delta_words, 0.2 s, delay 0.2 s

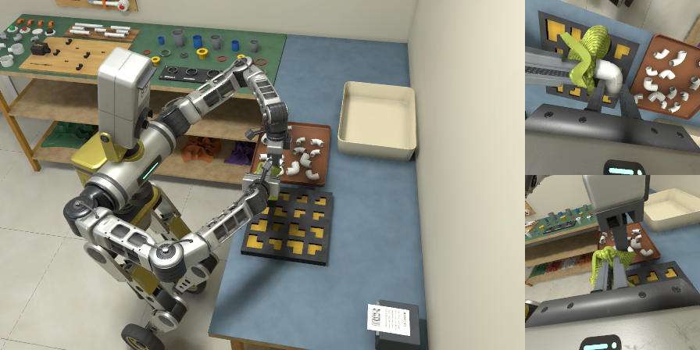R -3 1072 1021, 18 35 92, 98 0 -19, 6. L 26 1085 1069, -1 100 -2, 13 2 99, 26. Base. Camera 1292, -1 73 68, 100 2 0

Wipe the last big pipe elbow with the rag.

R left 2 up 8 away 3 tipnear 5 tipleft 1 close 1 L left 1 up 2 away 1 tipaway 3 ccw 2 tipright 1 close 26 B500500500
